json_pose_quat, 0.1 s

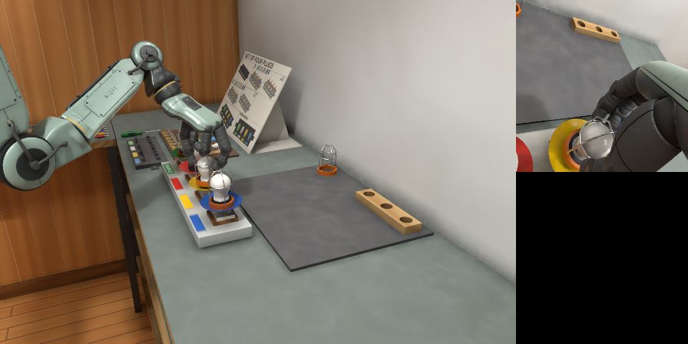R 456 218 128, 0 0 -100, 86 -52 0, 48, tips 19 22 149, 31 89 150, 8 89 150, -13 52 67. Base. Camera 419 -762 512, 15 91 -39, 98 -17 -3
{"arm": {"position": [0.456, 0.218, 0.128], "rotation": [0.001, 0.871, 0.491, 0.000], "gripper": 0.048, "thumb": [0.019, 0.022, 0.149], "index": [0.031, 0.089, 0.150], "middle": [0.008, 0.089, 0.150], "ring": [-0.013, 0.052, 0.067]}, "base": [0.000, 0.000, 0.000]}

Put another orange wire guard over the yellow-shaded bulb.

{"arm": {"position": [0.456, 0.218, 0.123], "gripper": 0.033, "thumb": [0.020, 0.035, 0.147], "index": [0.031, 0.082, 0.149], "middle": [0.008, 0.082, 0.148]}}
